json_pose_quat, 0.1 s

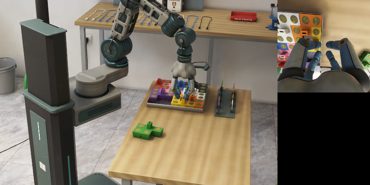R 331 -303 891, 1 2 -100, -99 12 -1, 28, tips 0 -23 158, 22 0 157, 0 23 158, -23 0 158. Base. Camera -1010 -1463 1740, 61 66 -43, 73 -68 1
{"arm": {"position": [0.331, -0.303, 0.891], "rotation": [0.010, -0.663, 0.749, 0.002], "gripper": 0.028, "thumb": [0.000, -0.023, 0.158], "index": [0.022, 0.000, 0.157], "middle": [0.000, 0.023, 0.158], "ring": [-0.023, 0.000, 0.158]}, "base": [0.000, 0.000, 0.000]}

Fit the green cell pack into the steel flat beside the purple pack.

{"arm": {"position": [0.282, -0.323, 0.890], "rotation": [0.010, -0.707, 0.707, 0.002], "gripper": 0.027, "index": [0.023, 0.000, 0.158], "ring": [-0.024, 0.000, 0.158]}}
